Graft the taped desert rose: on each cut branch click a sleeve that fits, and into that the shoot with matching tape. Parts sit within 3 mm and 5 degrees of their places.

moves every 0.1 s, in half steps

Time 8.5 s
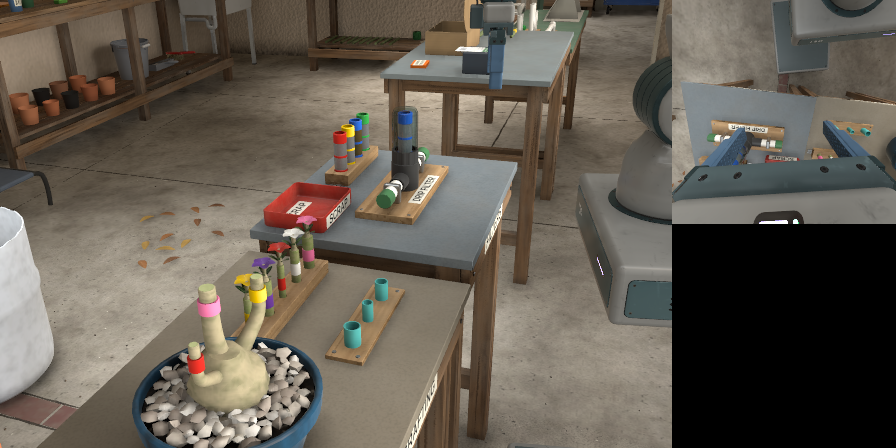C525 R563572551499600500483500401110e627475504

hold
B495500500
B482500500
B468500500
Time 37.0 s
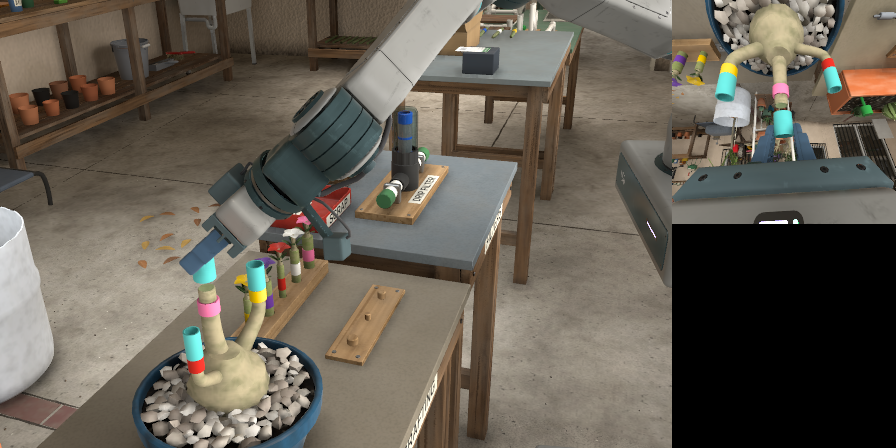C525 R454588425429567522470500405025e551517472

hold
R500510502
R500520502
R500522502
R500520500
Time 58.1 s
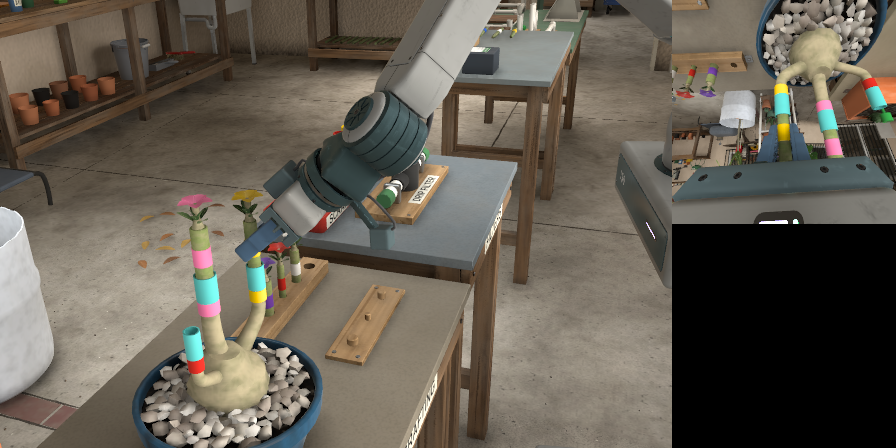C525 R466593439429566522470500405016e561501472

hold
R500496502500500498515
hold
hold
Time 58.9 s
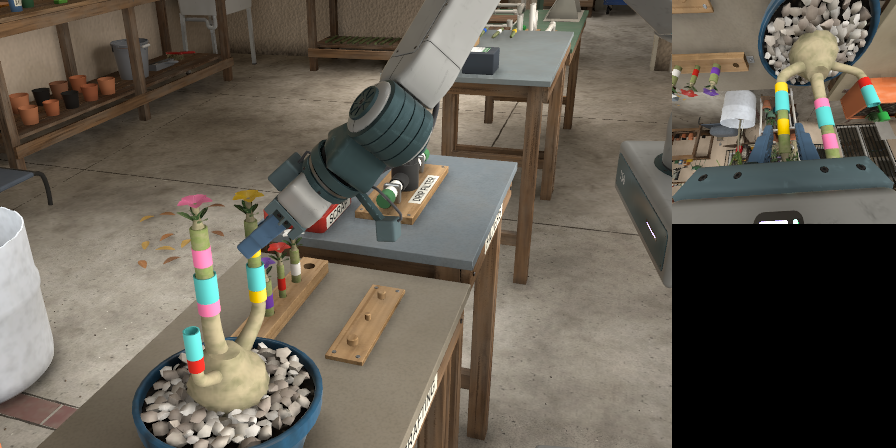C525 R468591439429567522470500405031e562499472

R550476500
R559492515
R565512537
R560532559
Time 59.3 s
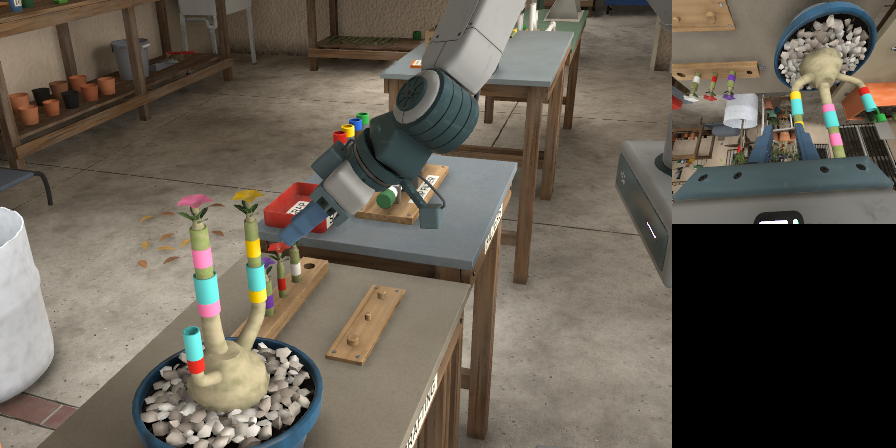C525 R481590444429567522470500405031e568491474

R547548574e504488526
R532558583500500500500e490502531
R522564584
R512566585
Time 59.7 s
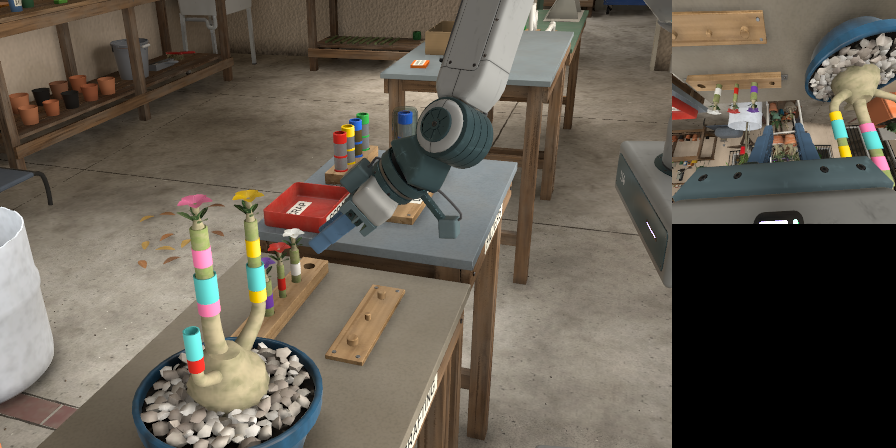C525 R487600459429567522470500405031e567490480

R504568585
R498570584
R492568584
R486566583
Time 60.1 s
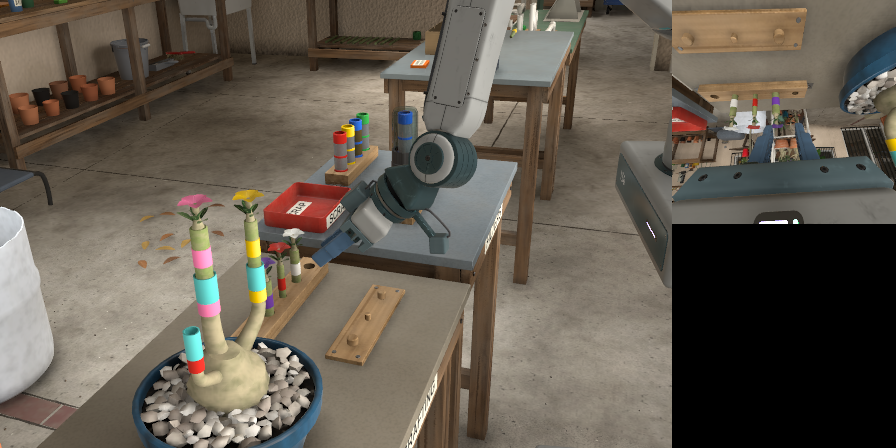C525 R487615477429567523470500405031e560498488

R478566581e459552559
R470564580e461556561
R462562579e466556556
R459552567
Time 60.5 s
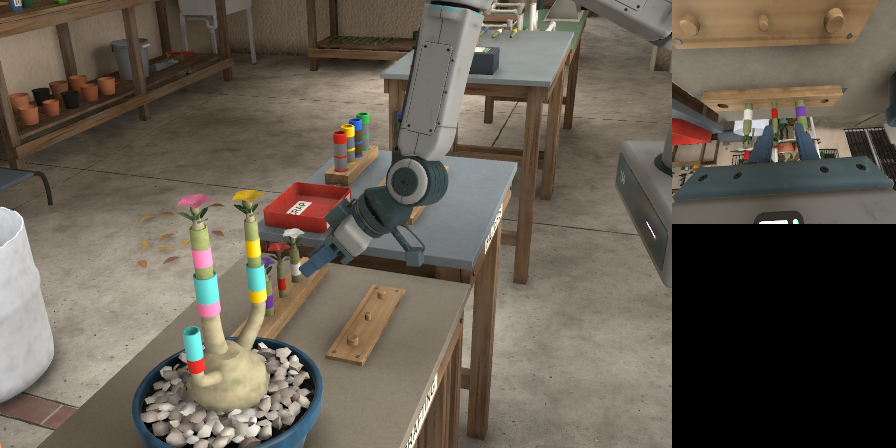C525 R479630496429567523470501405031e552509499

R460538551
R468522532
R483510515498500500500
R494504504
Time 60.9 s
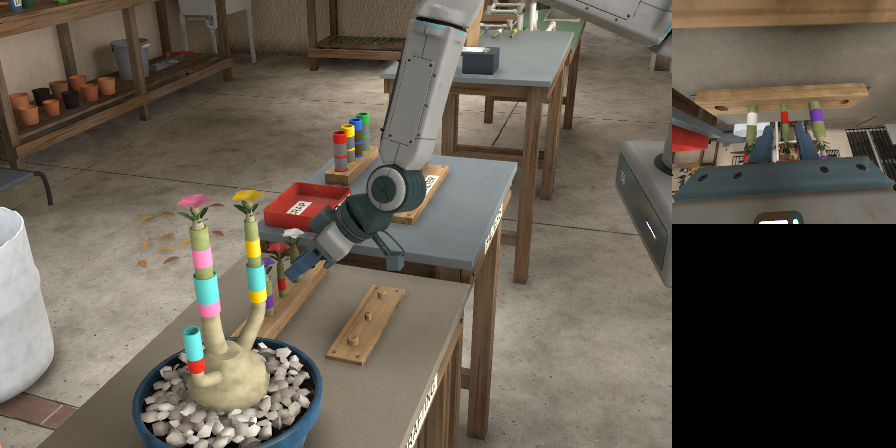C525 R474635502429567522470500405031e549516504

hold
hold
hold
hold
R486516503500500500494
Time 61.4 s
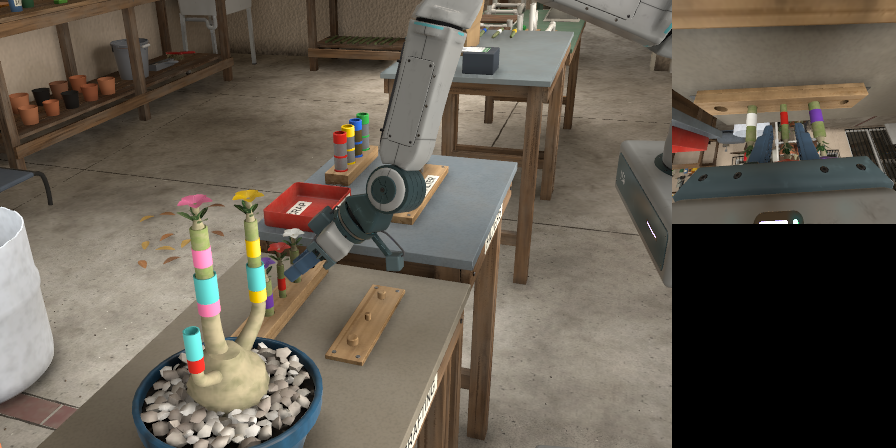C525 R473635502429567522470500405031e548516504

R469534506
R463540509
R469530510
R483516507
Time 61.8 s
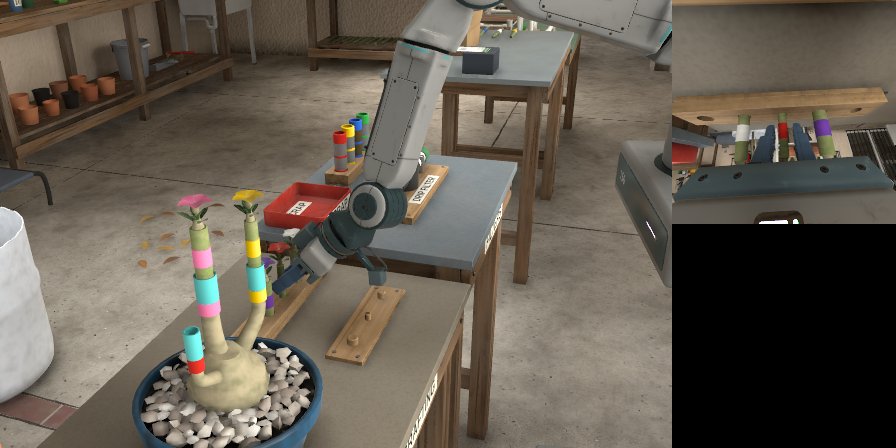C525 R466642503429567522470500405025e545524504

hold
hold
R500500500
R500500500500500500475
hold
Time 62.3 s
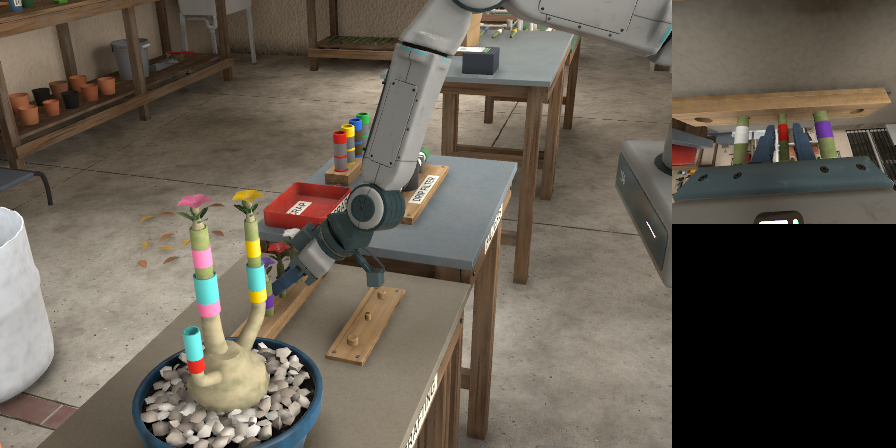C525 R466643504429567522470500405013e545525504

hold
hold
R500496500
R500478500
R502460498
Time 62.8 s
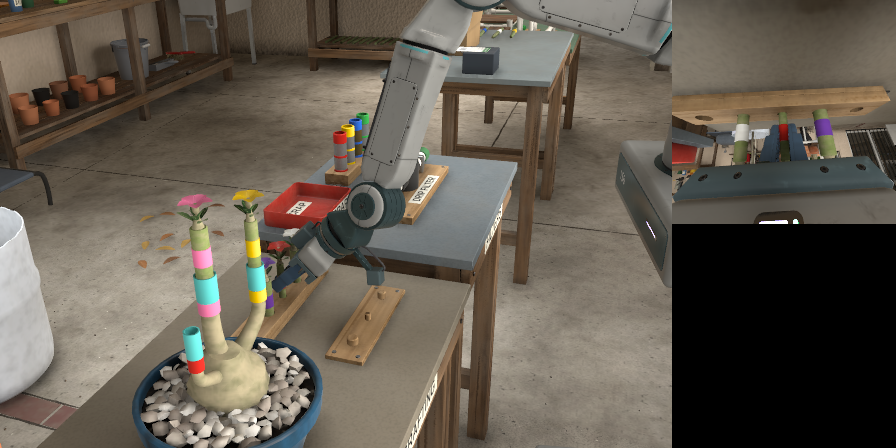C525 R466641504429567522470500405012e545523504

R517454493
R533458486
R554454472
R570446455
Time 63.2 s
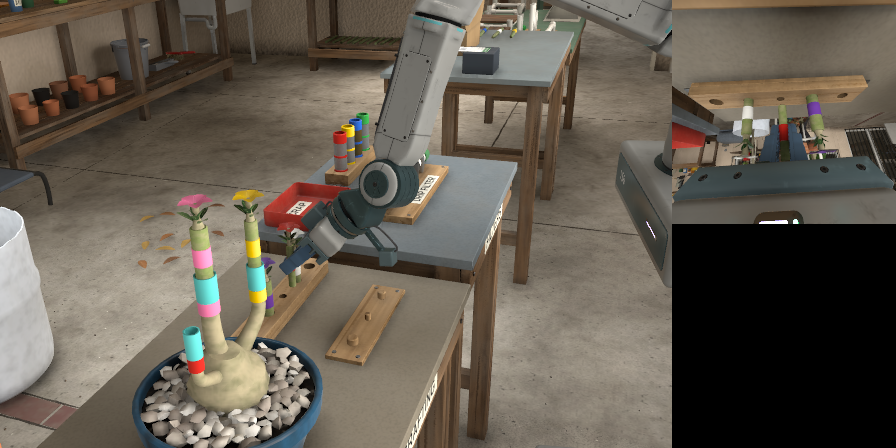C525 R473631500429567522470500405012e550513502

R573440439e536434469
R566438429e539436461
R554438420e540440449
R543436413502500500500e541448441
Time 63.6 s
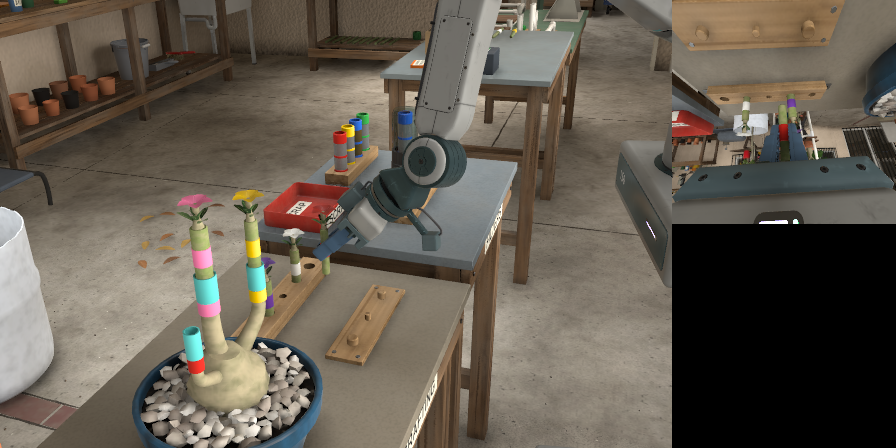C525 R487618486429567522470500405012e558499494

R529438406
R515440405
R501442402
R492444399
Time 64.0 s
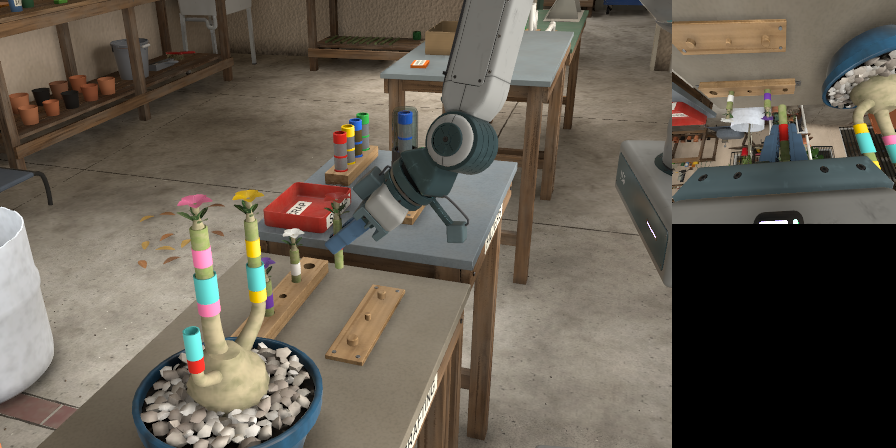C525 R491605465429567522470500405012e566491482

R482448398
R474450400e509504465
R463454401
R455458402
